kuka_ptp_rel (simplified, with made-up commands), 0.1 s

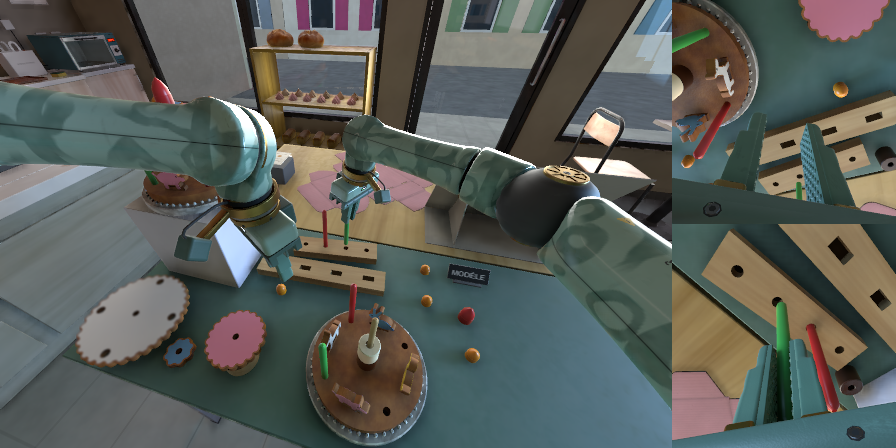R joints 98 5 -91 52 118 -95 30, 635 -32 152, 11 11 -99, -71 70 0, 11. L joints 123 33 -104 118 131 -90 62, 417 92 228, 6 -7 -100, 74 67 0, 28. Torso joints 292. Base. Head 0 41. Camera 169 0 535, 75 0 -66, 0 -100 0

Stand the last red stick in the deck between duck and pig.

R: PTP_REL {A1 1.70, A2 2.62, A3 -0.60, A4 6.73, A5 1.00, A6 -0.41, A7 4.28}
R: GRIP(8.1)
